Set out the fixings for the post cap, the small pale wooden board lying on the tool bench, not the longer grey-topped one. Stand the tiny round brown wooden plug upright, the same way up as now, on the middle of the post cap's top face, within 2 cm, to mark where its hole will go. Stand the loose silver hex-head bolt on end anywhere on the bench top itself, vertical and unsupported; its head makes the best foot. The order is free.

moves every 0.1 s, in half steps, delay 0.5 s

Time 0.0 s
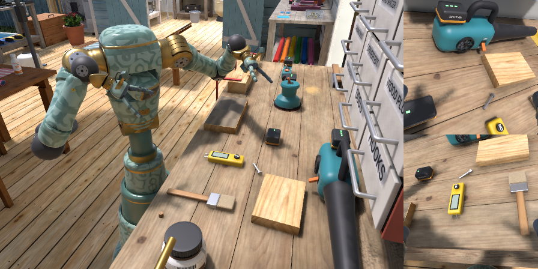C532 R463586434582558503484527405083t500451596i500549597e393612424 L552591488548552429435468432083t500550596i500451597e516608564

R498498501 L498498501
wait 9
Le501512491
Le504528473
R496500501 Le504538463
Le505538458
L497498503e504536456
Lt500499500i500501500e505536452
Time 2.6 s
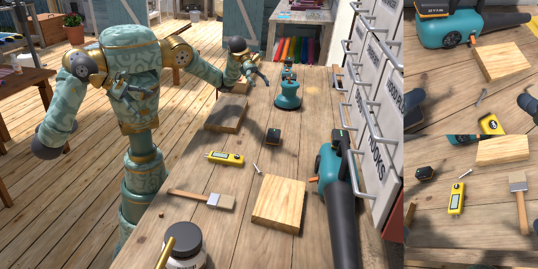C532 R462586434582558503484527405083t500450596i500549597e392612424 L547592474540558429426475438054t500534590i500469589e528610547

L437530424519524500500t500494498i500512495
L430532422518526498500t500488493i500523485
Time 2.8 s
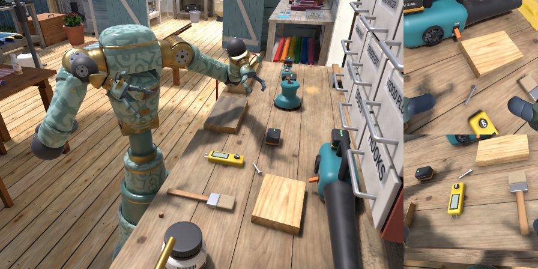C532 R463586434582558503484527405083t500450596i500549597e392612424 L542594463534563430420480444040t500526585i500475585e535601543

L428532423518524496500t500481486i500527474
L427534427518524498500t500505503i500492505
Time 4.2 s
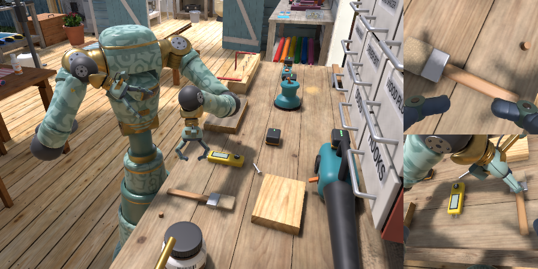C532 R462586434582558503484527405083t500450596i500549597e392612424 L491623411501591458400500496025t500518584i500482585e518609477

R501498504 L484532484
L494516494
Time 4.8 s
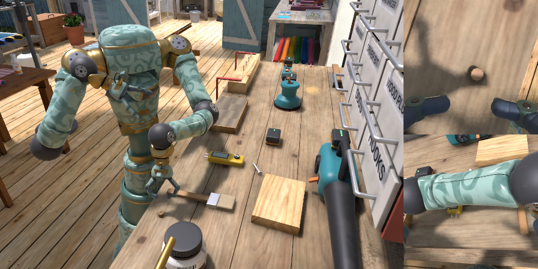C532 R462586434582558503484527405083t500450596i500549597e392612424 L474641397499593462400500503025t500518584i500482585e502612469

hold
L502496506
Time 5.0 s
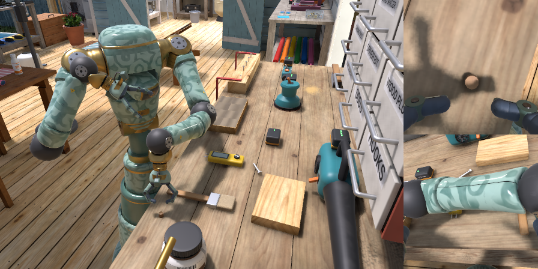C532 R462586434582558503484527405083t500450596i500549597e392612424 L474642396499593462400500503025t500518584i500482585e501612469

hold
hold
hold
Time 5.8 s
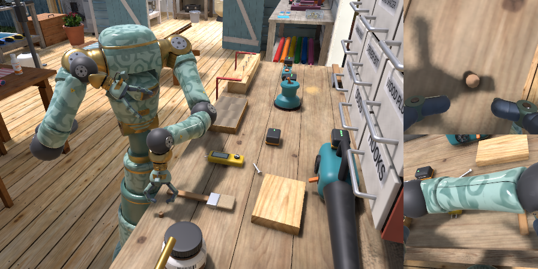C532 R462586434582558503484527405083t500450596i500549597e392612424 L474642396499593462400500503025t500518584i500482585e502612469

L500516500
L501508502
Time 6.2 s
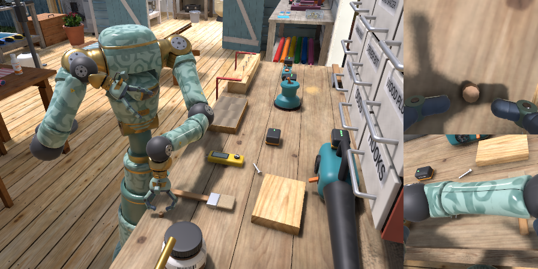C532 R462586434582558503484527405083t500450596i500549597e392612424 L473649394499593463400500503025t500518584i500482585e499613468

Lt500494500i500505500
hold
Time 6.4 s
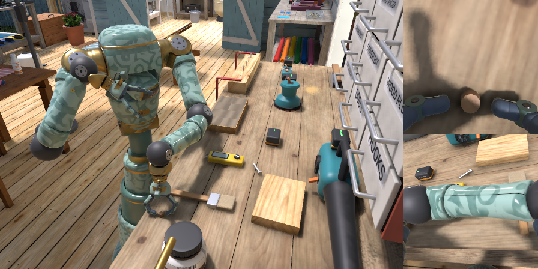C532 R462586434582558503484527405083t500450596i500549597e392612424 L473651394499593463400500503025t500518584i500482585e498614468

Li500505500
Li500505500
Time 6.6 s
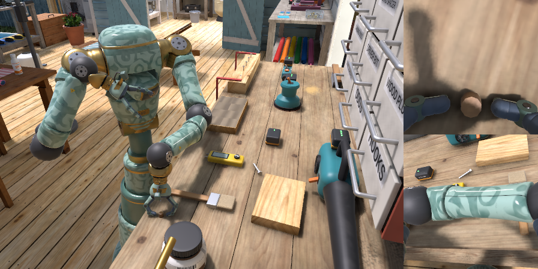C532 R462586434582558503484527405083t500450596i500549597e392612424 L473651394499593463400500503025t500518584i500482585e498614468

Lt500499500i500505500
Lt500498500i500505500
Lt500497500i500505499
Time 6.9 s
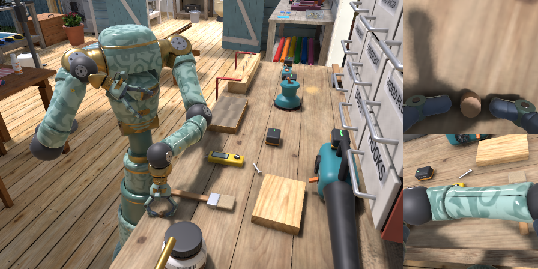C532 R462586434582558503484527405083t500450596i500549597e392612424 L473651394499593462400500503018t500514584i500485585e498614468

Lt500500499i500503498
Lt500499498i500505496
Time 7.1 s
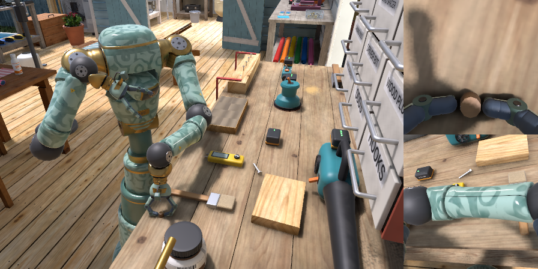C532 R462586434582558503484527405083t500450596i500549597e392612424 L473651394499593462400500503013t500512584i500488585e498614468

hold
Lt500496499i500505498
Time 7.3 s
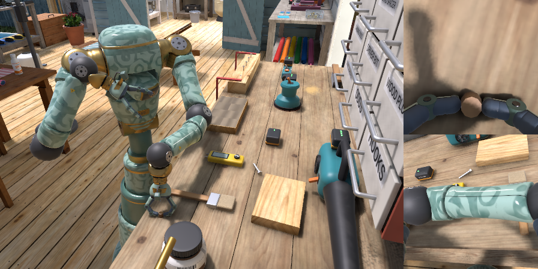C532 R462586434582558503484527405083t500450596i500549597e392612424 L473651394499593462400500503010t500512584i500490585e498614468

L501488504t500496499
L506478504
L519470506500496500500
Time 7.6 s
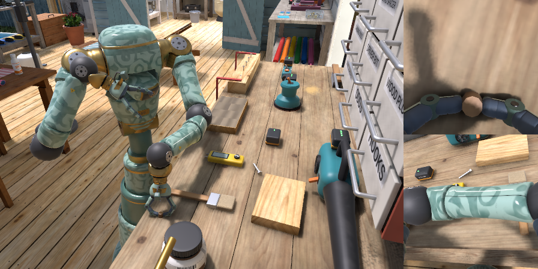C532 R462586434582558503484527405083t500450596i500549597e392612424 L473651394499593462400500503010t500512584i500491585e498614468

L537464509500490500500
L563464511498482501500
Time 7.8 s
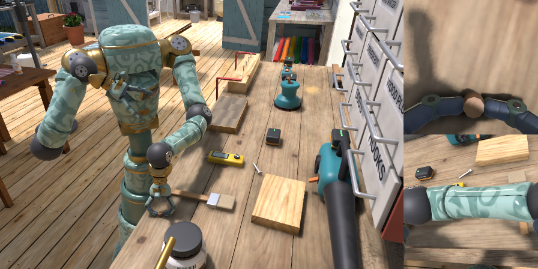C532 R462586434582558503484527405083t500450596i500549597e392612424 L473651394499593462400500503010t500512584i500491584e498614468

L585468514497478499500
L596472517497480499500e551486519
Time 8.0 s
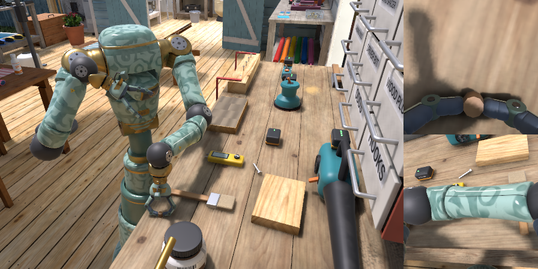C532 R462586434582558503484527405083t500450596i500549597e392612424 L473650394499593462400500503009t500511584i500491585e499613468

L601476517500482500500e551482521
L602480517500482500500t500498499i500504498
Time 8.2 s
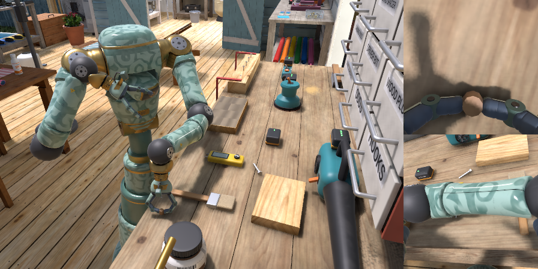C532 R462586434582558503484527405083t500450596i500549597e392612424 L477646394500593463400500499009t500511584i500491585e501613469

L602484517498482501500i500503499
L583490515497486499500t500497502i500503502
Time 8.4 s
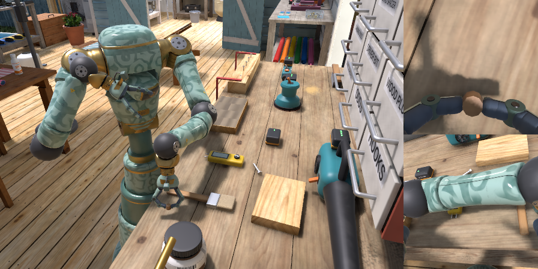C532 R462586434582558503484527405083t500450596i500549597e392612424 L484643395503592462400500493009t500511584i500491585e506612471

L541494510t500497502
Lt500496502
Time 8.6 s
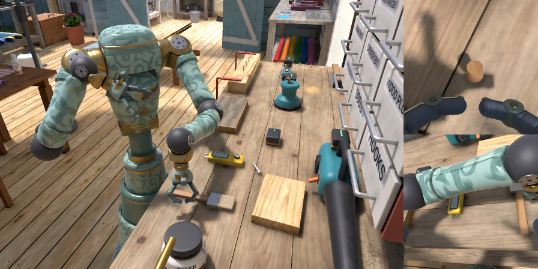C532 R462586434582558503484527405083t500450596i500549597e392612424 L498640397506592462401500484002t500509583i500495583e512610473

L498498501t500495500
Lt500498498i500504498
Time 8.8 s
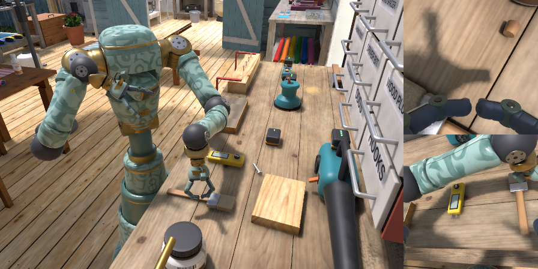C532 R462586434582558503484527405083t500450596i500549597e392612424 L506638398508592462402500479001t500508583i500496583e516609476

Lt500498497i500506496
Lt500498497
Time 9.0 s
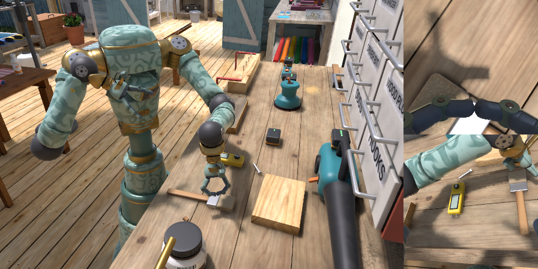C532 R462586434582558503484527405083t500450596i500549597e392612424 L515638399511592462403501475000t500506584i500497584e518608477

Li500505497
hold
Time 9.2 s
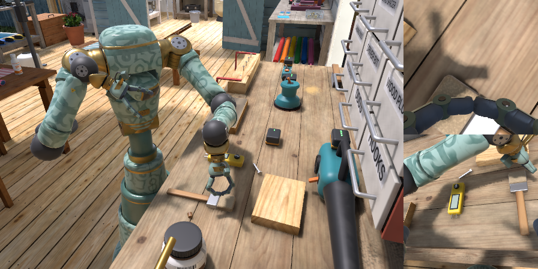C532 R462586434582558503484527405083t500450596i500549597e392612424 L515638399511592462403501475000t500505585i500497585e518608477

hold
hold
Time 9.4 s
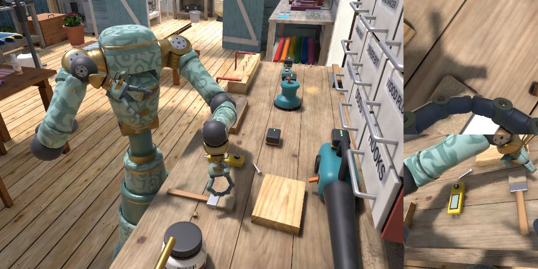C532 R462586434582558503484527405083t500450596i500549597e392612424 L514638399511592462403501475000t500505585i500498585e518608477

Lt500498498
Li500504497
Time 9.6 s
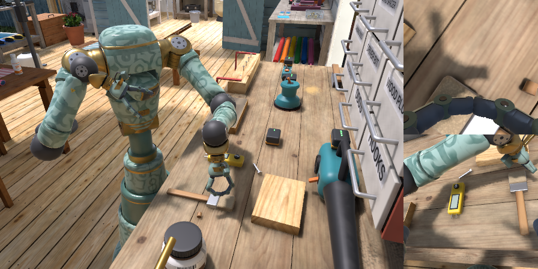C532 R462586434582558503484527405083t500450596i500549597e392612424 L514638399511592462403501475000t500505584i500498585e518608477

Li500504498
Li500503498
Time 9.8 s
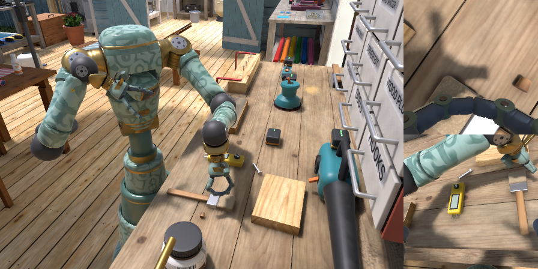C532 R462586434582558503484527405083t500450596i500549597e392612424 L514638399511592462403501475000t500505584i500498585e518608477

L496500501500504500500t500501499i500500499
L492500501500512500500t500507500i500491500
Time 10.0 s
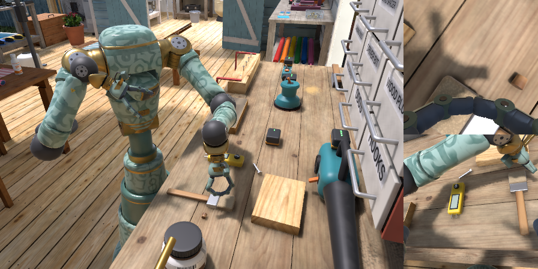C532 R462586434582558503484527405083t500450596i500549597e392612424 L514638399511592462403501475000t500505584i500498585e518608477

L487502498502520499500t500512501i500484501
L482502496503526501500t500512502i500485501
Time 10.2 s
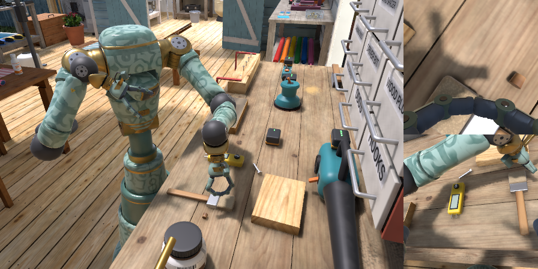C532 R462586434582558503484527405083t500450596i500549597e392612424 L514638399511592462403501475000t500506584i500498585e518608477

L475502496503530501500t500507501
L473504494504532501500t500503500
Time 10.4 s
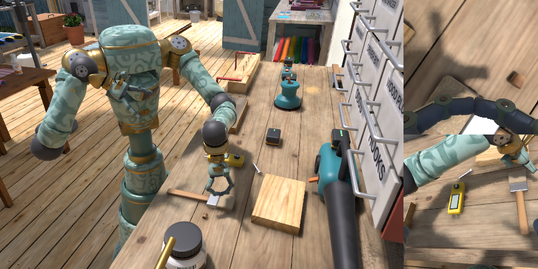C532 R462586434582558503484527405083t500450596i500549597e392612424 L514638398510592462403501477000t500507584i500498584e518608477

L473506494504532501500t500500499
L475506494502532499500
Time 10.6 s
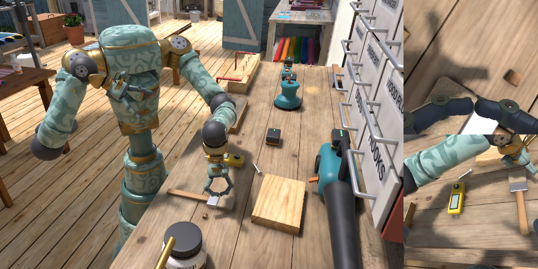C532 R462586434582558503484527405083t500450596i500549597e392612424 L513638398508592462401501483009t500512584i500492585e517608477

L482508496502530499500
L486510496503528501500
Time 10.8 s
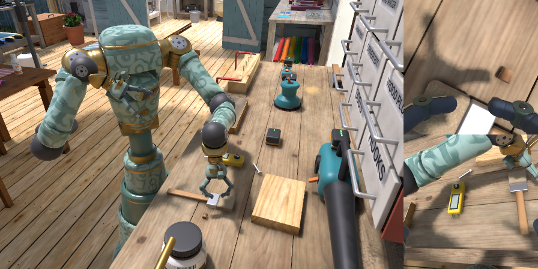C532 R462586434582558503484527405083t500450596i500549597e392612424 L510639397503593462400501494024t500518585i500484585e517608476

L493508498503520501500
L498504501502514499500
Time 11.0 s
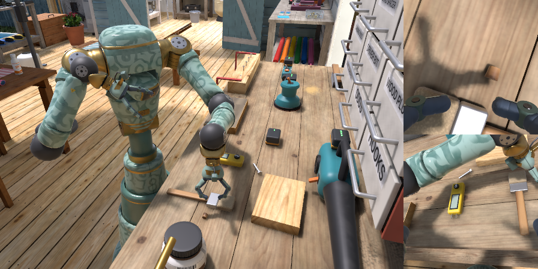C532 R462586434582558503484527405083t500450596i500549597e392612424 L507639396498593464400500507026t500519585i500482585e516608474

L498502501
hold
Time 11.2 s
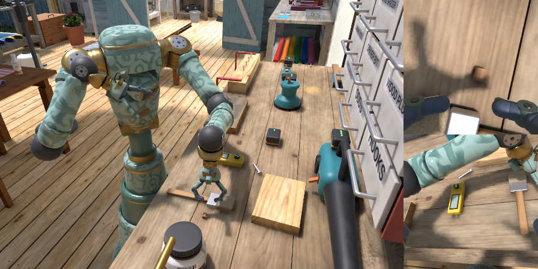C532 R462586434582558503484527405083t500450596i500549597e392612424 L505640395494593465402501518025t500518584i500482585e515607473

hold
L499514498500502500500
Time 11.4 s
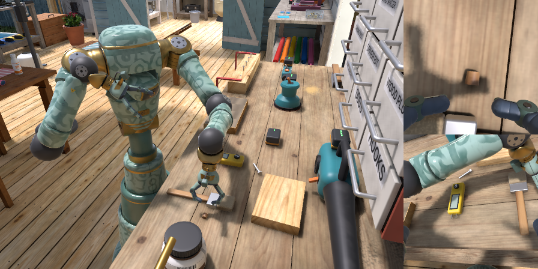C532 R462586434582558503484527405083t500450596i500549597e392612424 L504642395491594467404500526025t500518584i500482585e514607472

L498528494500504500500
L496534495500504500500
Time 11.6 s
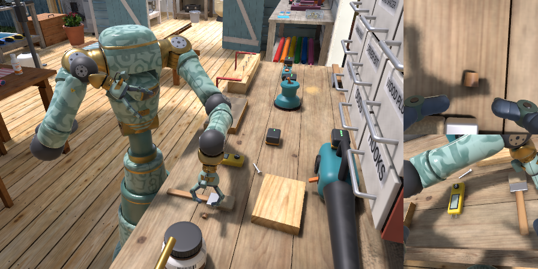C532 R462586434582558503484527405083t500450596i500549597e392612424 L504642395490594467404500530025t500518584i500482585e513607472

L496534495
L497526497
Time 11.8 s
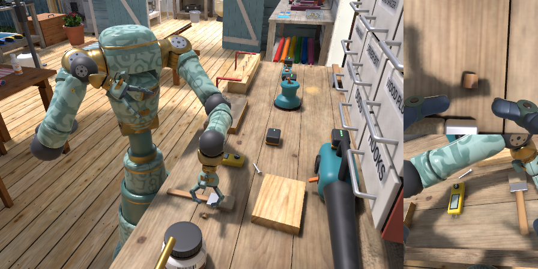C532 R462586434582558503484527405083t500450596i500549597e392612424 L504642394490594467405500530025t500518584i500482585e513607472

L498518501
hold
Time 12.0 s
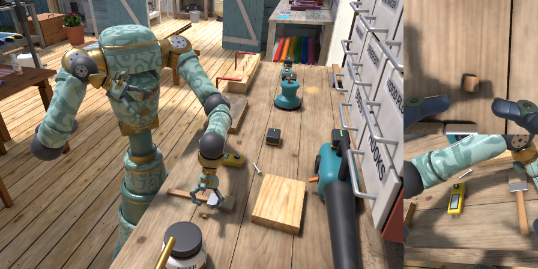C532 R462586434582558503484527405083t500450596i500549597e392612424 L503645394489594468405500531025t500518584i500482585e512607471

hold
hold
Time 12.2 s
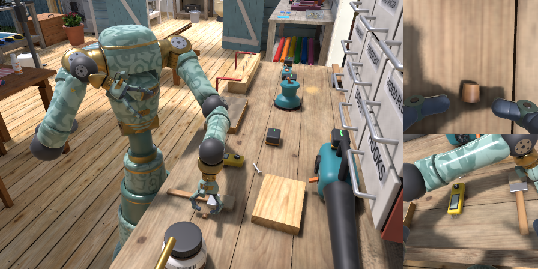C532 R462586434582558503484527405083t500450596i500549597e392612424 L503650393489594468405500532025t500518584i500482585e510608470

Lt500495500i500505500
hold
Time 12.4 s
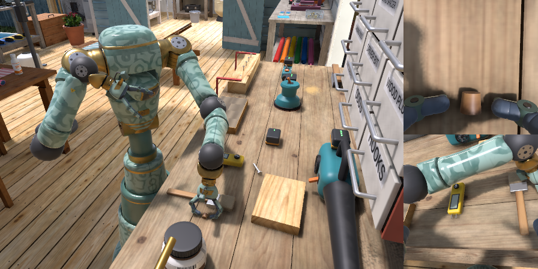C532 R462586434582558503484527405083t500450596i500549597e392612424 L503652392489594468405500532025t500518584i500482585e509608470

Li500505500
Lt500497500i500505500
Li500505500
Lt500503500i500505500
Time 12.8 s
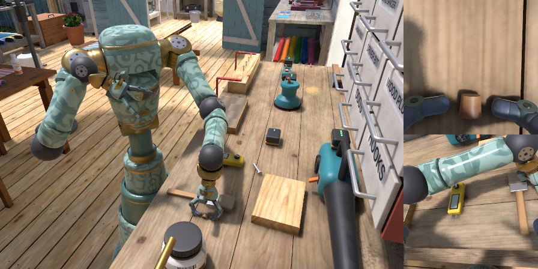C532 R462586434582558503484527405083t500450596i500549597e392612424 L503652392489594468405500532024t500517584i500482585e509608470

Li500505500
Li500505500
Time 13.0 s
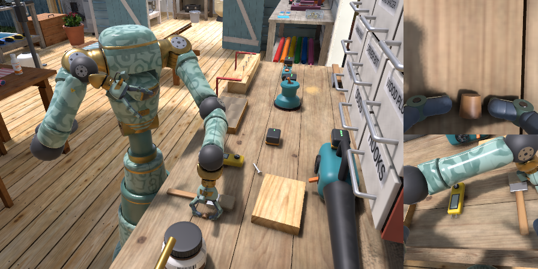C532 R462586434582558503484527405083t500450596i500549597e392612424 L503652392489594468405500532018t500514584i500485585e509608470

Li500505501
Lt500501501i500505501
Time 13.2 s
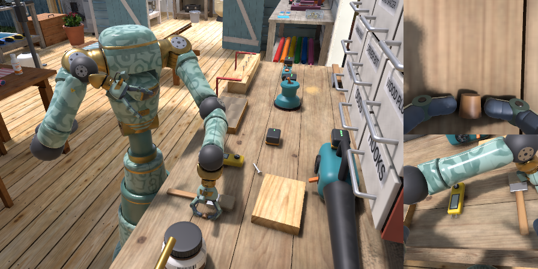C532 R462586434582558503484527405083t500450596i500549597e392612424 L503652392489594468405500532013t500512584i500488584e509608470

Lt500497501i500501500
Lt500494499i500503498
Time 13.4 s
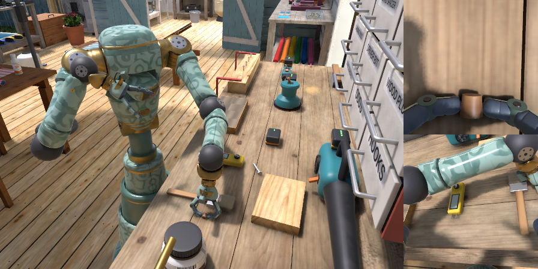C532 R462586434582558503484527405083t500450596i500549597e392612424 L503652392489594468405500532012t500514584i500490584e509608470

L499496503t500494498i500503497
L501486504t500495498i500505496
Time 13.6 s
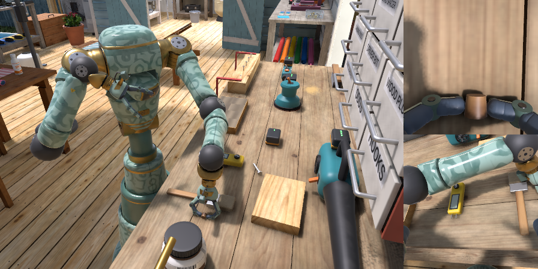C532 R462586434582558503484527405083t500450596i500549597e392612424 L503652392489594468405500532012t500516584i500493585e509608470

L503474509500498500500t500496499i500505497
L508464523500492500500t500497499
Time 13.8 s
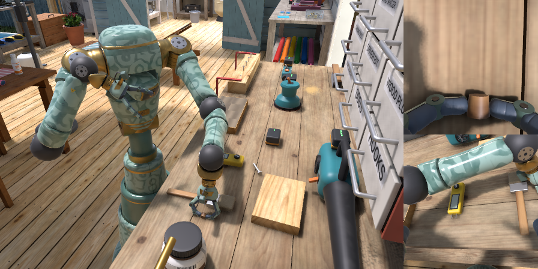C532 R462586434582558503484527405083t500450596i500549597e392612424 L503652392489594468405500532011t500516584i500494585e509608470

L517464545498486501500i500504498
L528468571498478501500e556514559
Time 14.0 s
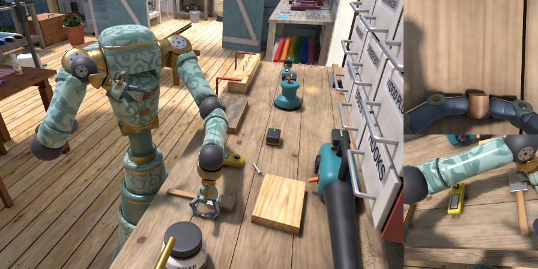C532 R462586434582558503484527405083t500450596i500549597e392612424 L503652392489594468405500532009t500514584i500494585e509608470

L536476589500476500500
L539486597500476500500
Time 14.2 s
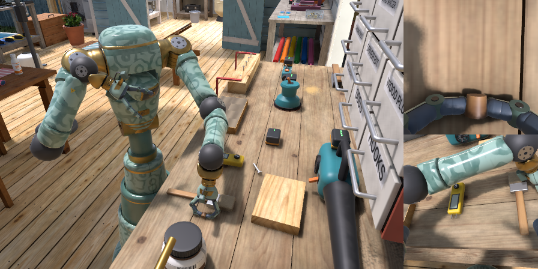C532 R462586434582558503484527405083t500450596i500549597e392612424 L503650393489594468405500532009t500514584i500494584e510608470

L537496599500476500500
L537506597500476500500
